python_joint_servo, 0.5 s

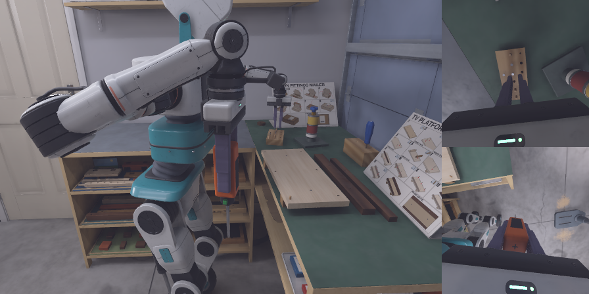R joints 101 92 -74 122 -75 113 33, 298 -421 282, 0 0 -100, -1 -100 0, 42. L joints 82 91 -95 77 94 -78 -103, 340 638 82, -1 -1 -100, 100 3 -1, 16. Torso joints 388. Base. Camera 412 -894 542, -24 90 -36, 97 25 -2
right.servo_j([1.771, 1.607, -1.297, 2.127, -1.316, 1.975, 0.585])
right.gripper.move(0.042)
left.servo_j([1.430, 1.588, -1.666, 1.351, 1.635, -1.353, -1.791])
left.gripper.move(0.016)
torso.move(0.388)
base.move(0.000, 0.000, 0.000)

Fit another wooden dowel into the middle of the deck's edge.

right.servo_j([1.773, 1.605, -1.295, 2.126, -1.315, 1.978, 0.586])
right.gripper.move(0.032)
left.servo_j([1.379, 1.513, -1.668, 1.040, 1.709, -1.325, -2.036])
